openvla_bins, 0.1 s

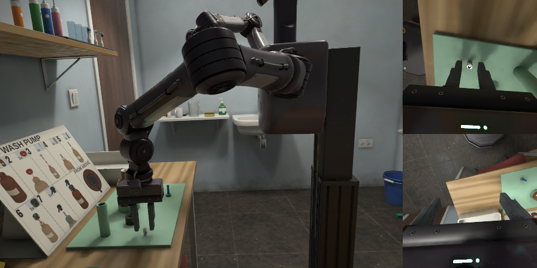R -11 -187 1143, 5 98 21, -18 21 -96, 110. L -151 241 713, 5 98 20, -100 5 -2, 29. Base. Camera 415, -5 -98 -21

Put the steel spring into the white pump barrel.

128 128 128 128 128 128 255 128 128 128 128 128 128 66 128 128 128
